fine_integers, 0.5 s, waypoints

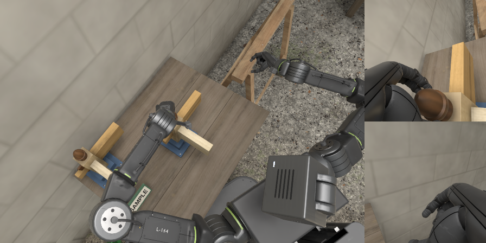R 522 -290 237, 42 49 -77, 85 -51 14, 23, tips 12 15 104, 13 64 105, 6 37 62, -8 33 55, -18 33 50. L 495 119 273, -2 0 -100, -88 48 2, 41, tips 11 -12 104, 21 -66 105, 5 -66 105, -9 -35 47, -18 -35 43. Base. Camera 142 232 1147, 33 -15 -93, -53 -85 -6
52165,-29038,23655,-23685,-14214,-9510,2296,1240,1482,10449,1294,6394,10508,556,3682,6192,-812,3331,5486,-1819,3287,4989,49501,11939,27251,15967,-26866,-167,4084,1146,-1243,10389,2146,-6563,10550,520,-6613,10537,-855,-3470,4713,-1832,-3514,4298,0,0,0

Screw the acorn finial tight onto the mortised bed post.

52216,-29090,23702,-23611,-14167,-9606,2301,1226,1486,10451,1296,6396,10506,557,3683,6201,-815,3339,5391,-1794,3288,4942,49717,11863,27352,28356,-13428,35,4050,1245,-1234,10489,2139,-6542,10548,520,-6667,10516,-851,-3366,5335,-1755,-3313,4682,-2,8,-7
